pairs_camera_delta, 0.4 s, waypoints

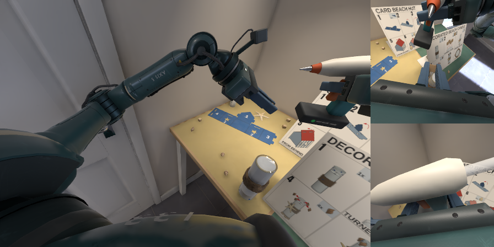R 363 -83 343, 17 -30 94, 98 13 -14, 55. L 204 -44 360, 80 56 21, -24 62 -74, 15. Base. Camera 567, 0 -73 -69

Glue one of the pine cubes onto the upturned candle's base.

R: position x=+0 y=+0 z=-1 rotation rx=+0.0 ry=-0.1 rz=+0.0 grip=-3 | L: position x=+6 y=+87 z=+28 rotation rx=+6.4 ry=-21.7 rz=+14.1 grip=-3 | base forward=+0 left=+0 turn_left=+0.0
